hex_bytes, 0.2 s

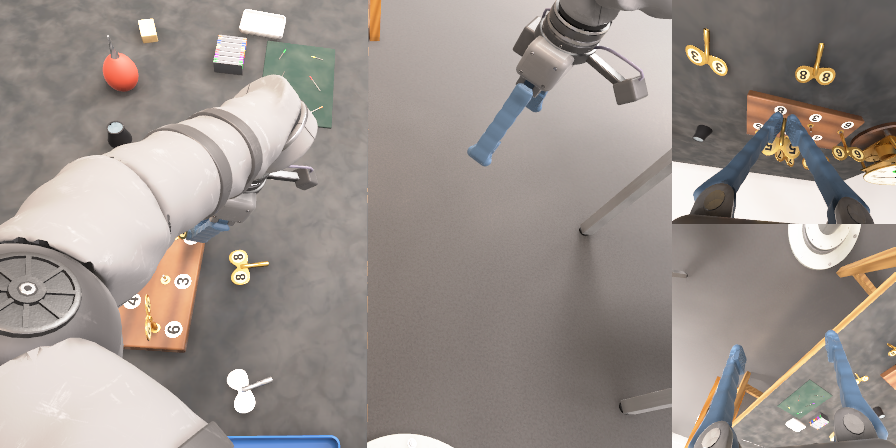R 307 512 447, 0 100 0, -67 0 -74, 124. L -114 636 325, -39 92 -2, 6 0 -100, 6. Camera 702, 11 87 47, 99 -13 0

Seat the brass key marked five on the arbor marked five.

80080080080080080000067171A88E7FB6407E5FFF
